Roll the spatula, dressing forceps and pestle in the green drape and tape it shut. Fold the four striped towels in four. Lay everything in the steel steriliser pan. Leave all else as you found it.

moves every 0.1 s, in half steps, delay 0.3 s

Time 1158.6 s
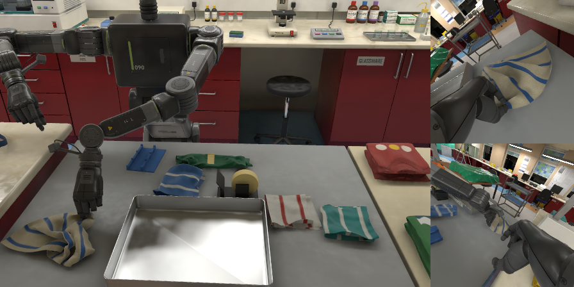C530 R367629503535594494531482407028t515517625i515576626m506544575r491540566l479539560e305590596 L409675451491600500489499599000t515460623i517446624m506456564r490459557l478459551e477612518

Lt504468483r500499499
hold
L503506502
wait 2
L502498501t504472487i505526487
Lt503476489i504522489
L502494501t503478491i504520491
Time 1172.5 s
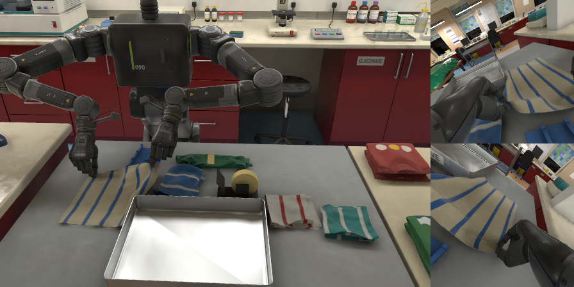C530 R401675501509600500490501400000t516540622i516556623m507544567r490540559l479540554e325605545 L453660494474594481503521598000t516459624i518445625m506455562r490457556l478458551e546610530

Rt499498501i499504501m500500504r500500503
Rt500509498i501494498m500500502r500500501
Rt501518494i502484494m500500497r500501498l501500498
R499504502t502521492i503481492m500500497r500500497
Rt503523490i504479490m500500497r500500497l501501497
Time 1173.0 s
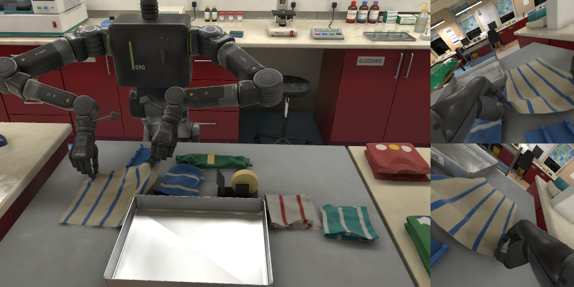C530 R401675501509600500490501400003t516534624i516560625m507543572r490540564l478540559e325605545 L453660494473594481503521598000t516459624i518445625m506455562r490457556l478458551e546610530

R499504502m500500497r500500497
Rt503528486i505474486l500500498
Rt504529485i506473485m500500497r500500497l500500498
Rt504530484i506472484m500500497l500500498
Ri506471484m500500497r500501497l500501498
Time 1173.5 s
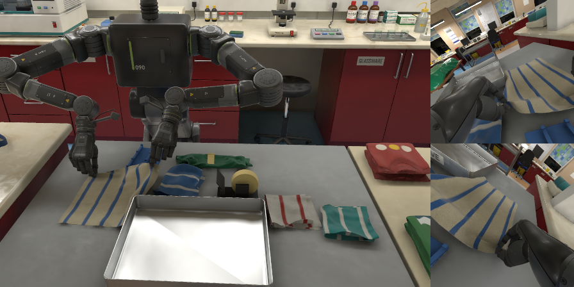C530 R401675501509600501490502400000t516540623i517554623m507544569r490541561l479540556e325605545 L453660494474594481503521598000t516459624i518445625m506455562r490457556l478458551e546610530

Rt504531484m500500497l500501498
Rt504531483i506471483m500501498l500501498
Rt504532483i506470483m500501498r499501499
hold
Rr500502499
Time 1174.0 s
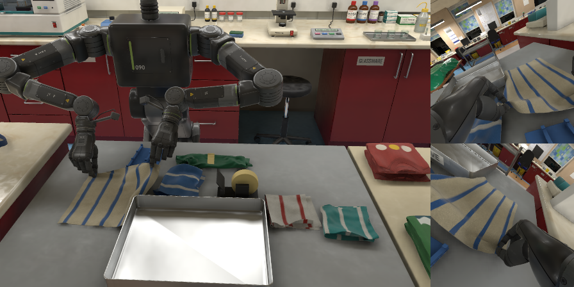C530 R401675501509600501490501400000t516540623i517554624m507544564r490541557l478541552e325605545 L453660494473594481503521598000t516459624i518445625m506455562r490457556l478458551e546610530

Ri506470482
Rt504533482
hold
Rt504532483
hold
Rt504530484i506472484
R499502502t503525488i505476488 L499498502
R499498502t502522490i504479490
R499494502t502520491i504481491 L499498502500498500500
R499492502t502519492i503482492 L499498502
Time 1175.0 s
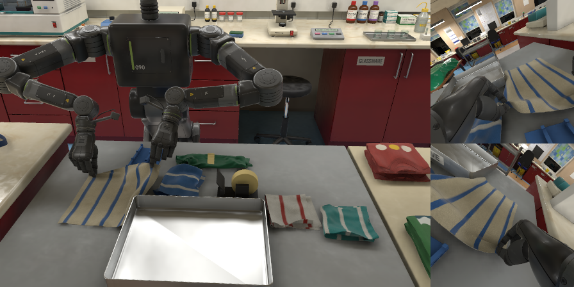C530 R401675501509600500490501400000t516542623i517553624m507545563r490543556l478542551e325605545 L453660494474594481503521598000t516459624i518445625m506455562r490457556l478458551e546610530

R499488502498500499500t502518493i503483493
R499488502t501517493i502484493
R499484502496498500500t500516494 L500496504501500498500
R499482502494498499500i501485493 L501496505503500495500
R495476501492498498500 L501496505504500493500
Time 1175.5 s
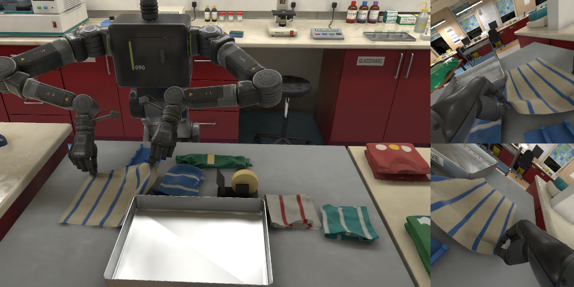C530 R400673501509600500490501400000t516541623i519553625m507545563r490543556l478542551e324604546 L453660494474595481502521598000t516459624i518445625m506455562r490457556l478458551e545611530

R493472500492498498500 L503498506504498493500
R492470502492496498500t501515494i501485494 L502498508506498494500
R495470501490496497500i500486494 L502498508506498494500
R495472501493498496500 L501498505503500495500
R496476502493498496500 L501498505503500495500
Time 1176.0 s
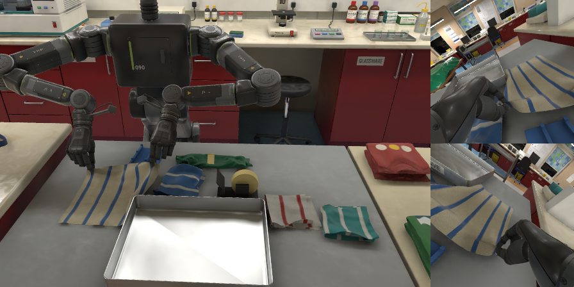C530 R399669501511599495492496400000t516541624i519553625m507545563r490543556l478542551e322603548 L453660496478596483502518598000t516459624i518445625m506455562r490457556l478458551e544610529

R496482502
R499486502496500500500 L501498503502498497500
L501498503
hold
hold
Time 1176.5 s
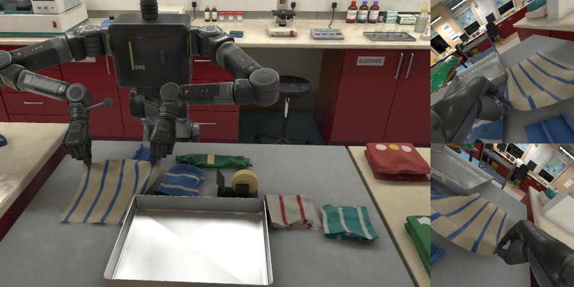C530 R398663501513599490494490401000t515541624i517553625m507545563r490543556l478542551e319601552 L454660497482597486502515599000t516459624i518445625m506455562r490457556l478458551e542609527

hold
hold
hold
L501498503
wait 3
R500492500500498500500 L499494502
R498486499 L500488500
R495480497 L498480499
R496476495 L498474499503502499500e497478494
R495468493500498500500 L497468498e493474492
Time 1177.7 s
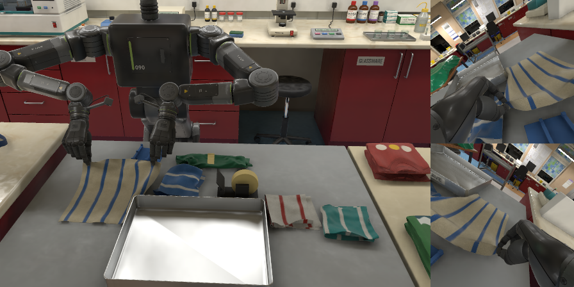C530 R398662501513599489494490401000t515541624i517553625m507545563r490543556l478542551e319601553 L453660497483598486502514599000t516459624i518445625m506455562r490457556l478458551e542609527

R493462492e493474508 L496462495503500499500e493472489
R492458493500498500500e493474508 L496460495504500498500
R492458493500498500500e492476509 L496458495
R495458493e491476508 L496460495502500497500
R495458493498498499500 L496460495
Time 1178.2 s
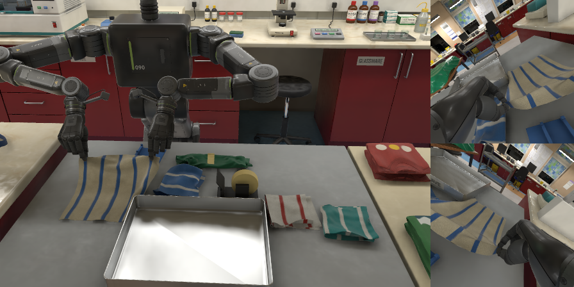C530 R396656499513599489495490401000t515541624i517553625m507545563r490543556l478542551e317597554 L453654496483598488503513599000t516459624i518445625m506455562r490457556l478458551e541604525

R495458493500496500500 L496460495501500498500
R494458494 L498460496503500499500
R495458493 L499460495504500498500
R497458494 L497460494
R497458494501500503500 L496460495501500498500
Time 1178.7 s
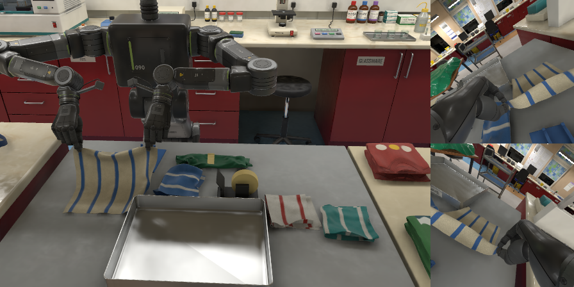C530 R395646497514598489497490401000t515541624i517553625m507545563r490543556l478542551e315592556 L451644495485598489503511599000t516459624i518445625m506455562r490457556l478458551e539598523

R496460495 L498460496501500498500
R497458494501500503500 L499460495
R496458495502500501500 L497460494501500498500
R499456495503500502500 L499460495e495468497
R498456496 L499458495501500498500e490468497
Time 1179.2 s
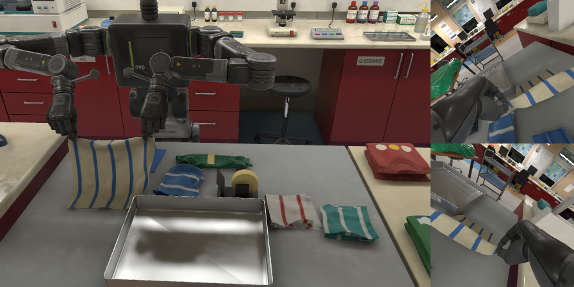C530 R393637495513599490498490400000t515541624i517553625m507545563r490543556l478542551e315588557 L450635493487599491503509600000t516460624i518445625m506455562r490457556l478458551e537593522

R498458496 L499460497501500498500
R498458496501500503500 L499460497503500499500
R499458497 L501458498501500498500
R501456498501500503500e506476494 L501458498501500498500
R503456499e505474496 L501460498e494484499
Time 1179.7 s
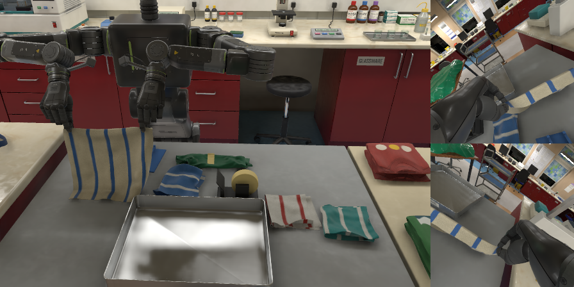C530 R392627493512599492498492400000t515541624i517553625m507545563r490543556l478542551e315584557 L450625492488599492503508600000t516460624i518445625m506455562r490457556l478458551e536586521

R503456499 L502460501e497478501
R502458501 L502462501
R502458501 L502458501
R502456501501500503500 L500458500499500497500
R502456501 L502458501
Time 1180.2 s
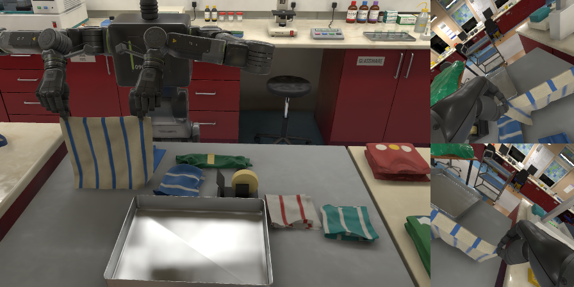C530 R392617492510599493498493400000t515541624i517553625m507545563r490543556l478542551e316579556 L450616491489599494503507600000t516460624i518445625m506455562r490457556l478458551e535581521

R502456501 L502460501
R502458501 L502460501
R502462501 L502464501
R502468501 L502468501
R502474501 L503476502
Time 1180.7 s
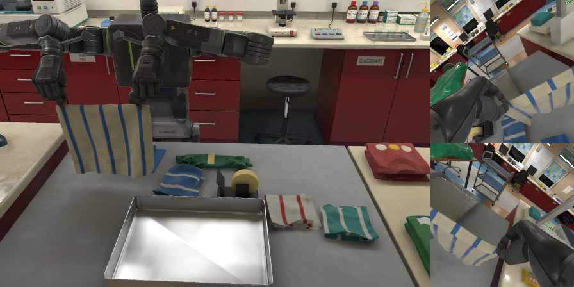C530 R392606492509599493498493400000t515541624i517553625m507545563r490543556l478542551e318575555 L450606490490599493503507600000t516460624i518445625m506455562r490457556l478458551e533576521

R502482501 L503484502
R502488501 L502490501
hold
hold
hold
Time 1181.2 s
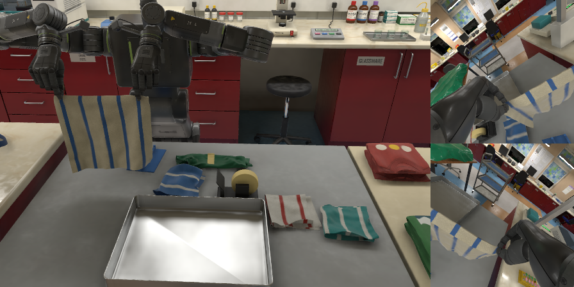C530 R392600492509599493498493400000t515541624i517553625m507545563r490543556l478542551e319572554 L450600490490599493503507600000t516460624i518445625m506455562r490457556l478458551e533573521

hold
hold
hold
hold
hold
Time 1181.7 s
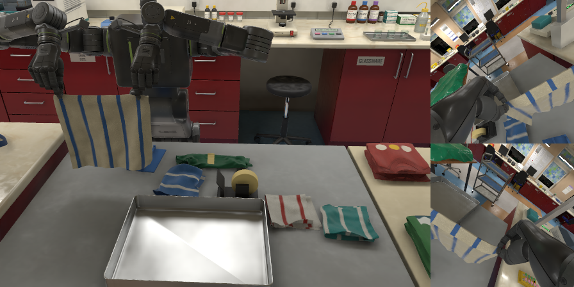C530 R392599492509599493498493400000t515541624i517553625m507545563r490543556l478542551e319572554 L450599490490599493503507600000t516460624i518445625m506455562r490457556l478458551e532572521

hold
hold
hold
hold
B500501500
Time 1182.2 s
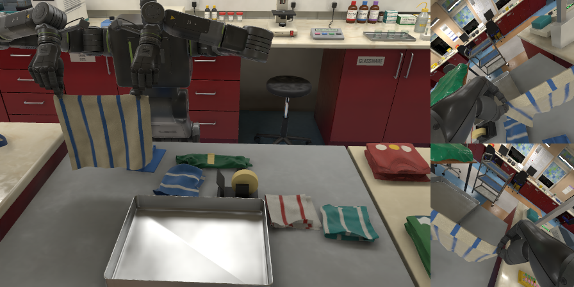C530 R392599492509599493498493400000t515541624i517553625m507545563r490543556l478542551e319572554 L450599490490599493503507600000t516460624i518445625m506455562r490457556l478458551e532572521

B498506500
B496513500
L509496505500500500500 B494521500
R510494506499500502500 B491528500
B489535500
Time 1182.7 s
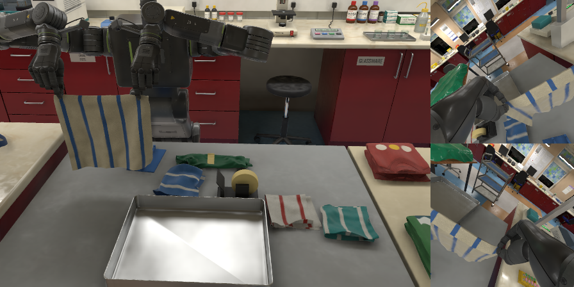C530 R392599492509599493498493400000t515541624i517553625m507545563r490543556l478542551e320572554 L450599490491599493503507600000t516460624i518445625m506455562r490457556l478458551e533572522

B487541500
L501498503 B486547500
R502498501 B484552500
B483557499
B482560499
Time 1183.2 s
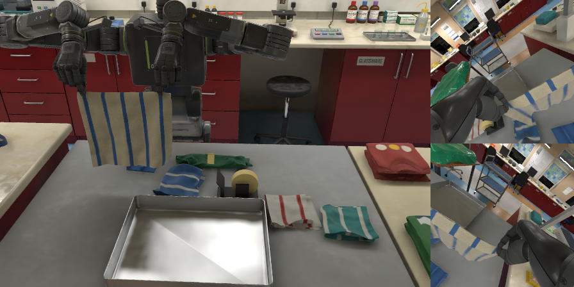C530 R412599498509599493498493400000t515541624i517553625m507545563r490543556l478542551e342572560 L470599496491599493503507600000t516460624i518445625m506455562r490457556l478458551e555572528

B480564500
B479566500
B479568500
B479569500
B479569500
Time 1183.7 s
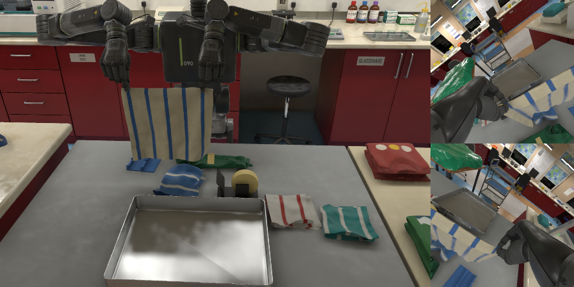C530 R440599505509599493498493400000t515541624i517553625m507545563r490543556l478542551e368572568 L498599504491599494503507600000t516460624i518445625m506455562r490457556l478458551e581572535

B479567499
B480567499
B481564500
B482560500
B482557500
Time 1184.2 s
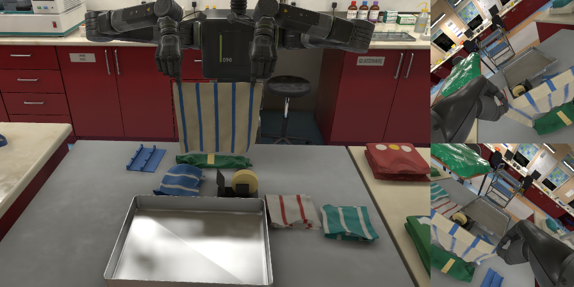C530 R478599516509599493498493400000t515541624i517553625m507545563r490543556l478542551e405572578 L536599514491599494504507600000t516460624i518445625m506455562r490457556l478458551e618572545

B484552500
B485547500
B487541500
B490534500
B492527500
